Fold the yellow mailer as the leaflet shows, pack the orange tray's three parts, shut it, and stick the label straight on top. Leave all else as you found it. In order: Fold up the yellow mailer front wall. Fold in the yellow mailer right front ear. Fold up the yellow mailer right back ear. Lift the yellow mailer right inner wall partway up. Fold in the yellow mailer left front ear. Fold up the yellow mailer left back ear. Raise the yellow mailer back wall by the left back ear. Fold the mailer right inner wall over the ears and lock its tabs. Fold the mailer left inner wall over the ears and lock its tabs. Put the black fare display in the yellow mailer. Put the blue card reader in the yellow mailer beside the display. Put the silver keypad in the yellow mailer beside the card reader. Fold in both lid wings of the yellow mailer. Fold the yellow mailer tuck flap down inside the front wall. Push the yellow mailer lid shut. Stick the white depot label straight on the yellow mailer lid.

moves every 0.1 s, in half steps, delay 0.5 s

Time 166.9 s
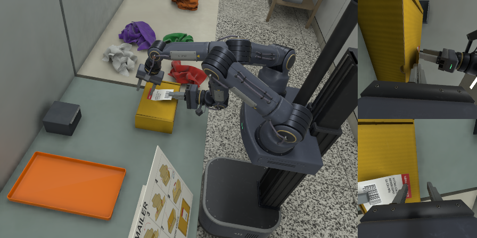C547 R484718491480598503403479512052e570640469 L513716487405521524480402505000e548635441

L507496499
L530494496
L555490488e500504503
L556482466500502494500e496490473
R501506501 L539476437500504489500e501464441
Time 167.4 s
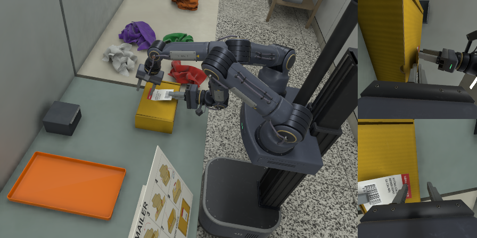C547 R484718491480598502403480512052e569640469 L513715487405521524479402505012e547635440

R504494501 L524470416502506484500
R511482500 L515470406503508480500
R538482496 L512468397503508477500
R561492491 L513468398502508479500
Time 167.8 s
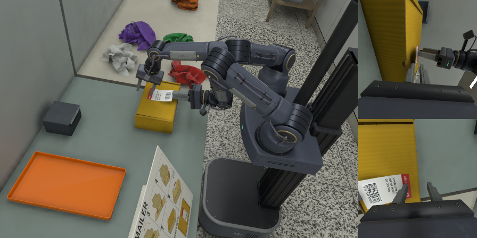C547 R484718491480598502403480513051e569640469 L522713484406523525478403505012e547635438

R550510494 L513468398502508479500
R521524499 L513470404502508479500
R504522501 L510476421502508482500
R503508503 L508480439500506486500
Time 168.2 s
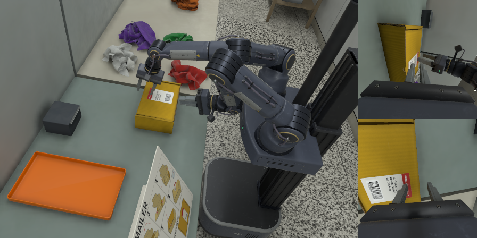C547 R486716491480598503403480512052e572637467 L525708467411533530467406505012e553619415

R504496501 L505490468
R511482500 L503496492
R537482498
R561492494
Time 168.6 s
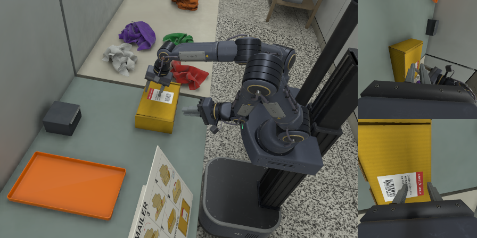C547 R494718489479598503403479512051e576635464 L527701445419546536453412506012e577603388

R548512495
R521524499
R504522501
hold
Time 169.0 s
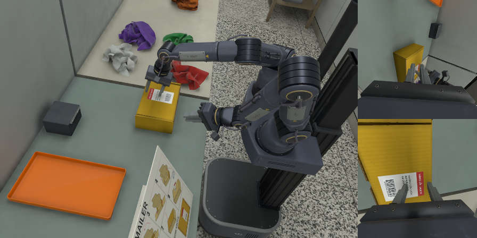C547 R496716489480598503403479513052e579632463 L528700439422550537449414506012e585600385

hold
hold
R504478504 L500490494500500500538
R510446510 L499480487
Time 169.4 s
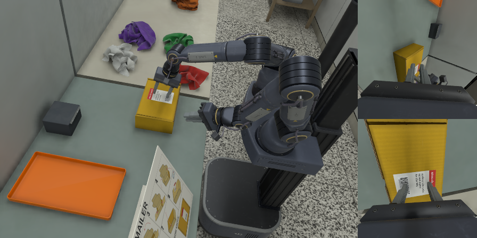C547 R503718488479598503403479513052e583631460 L528700439422550537449414506012e585600385

R533432529501500507500 L503482489
R557444551501500510500
R570456564501500510500
R574464568501500510500
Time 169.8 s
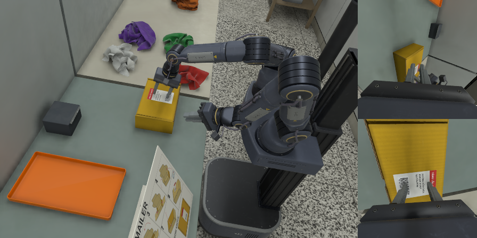C547 R504718488480598503403480513051e583630460 L528700439422550537449414506012e586600385

R575466569501500510500
R576464571501500510500
R574466568503500509500
R574466568503500509500
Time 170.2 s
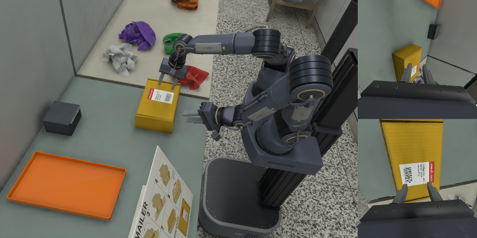C547 R512706496475597503404475512052e593618463 L528697437422550537449414506042e590598384

R563472556501500507500
R546478542500502506500
R526488525
hold
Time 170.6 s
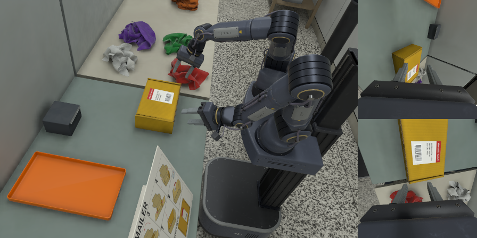C547 R528699511468595504406467512052e605605469 L528697437422550537449414506050e590598384

hold
R501498501
hold
hold
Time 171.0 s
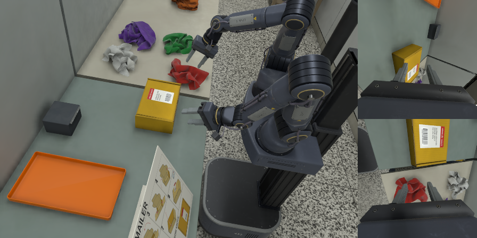C547 R539693521463593504408463513052e613599475 L528697437422550537449414506050e590598384

hold
R501498501 L503498503
hold
hold
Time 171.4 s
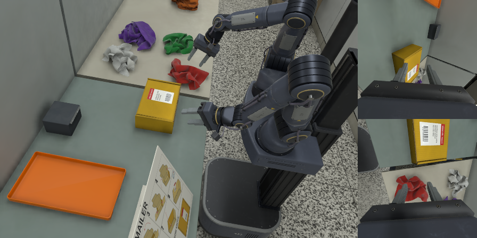C547 R540693522463593505408463513052e613599475 L528697437422550537449414506050e590598384

hold
hold
hold
hold
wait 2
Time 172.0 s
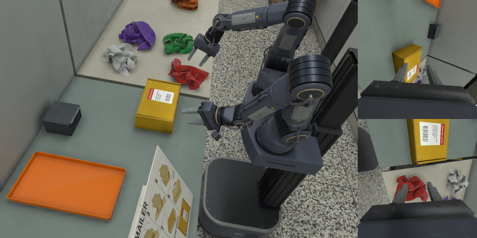C547 R540693522463593505408463513052e613599475 L528697437422550537449414506050e590598384

hold
hold
hold
hold
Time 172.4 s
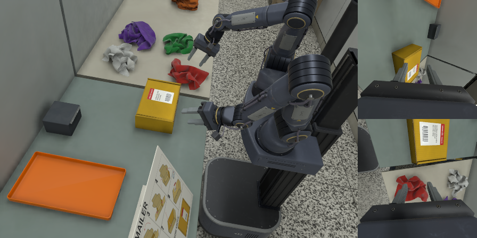C547 R540693522463593505408463513052e613599475 L528697437422550537449414506050e590598384

hold
hold
hold
hold
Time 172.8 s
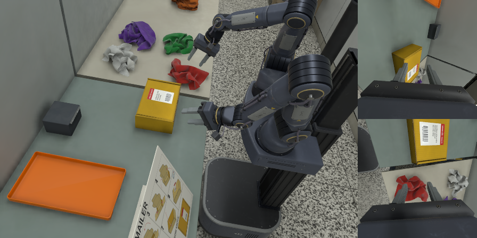C547 R540693522463593505408463513052e613599475 L528697437422550537449414506050e590598384

done
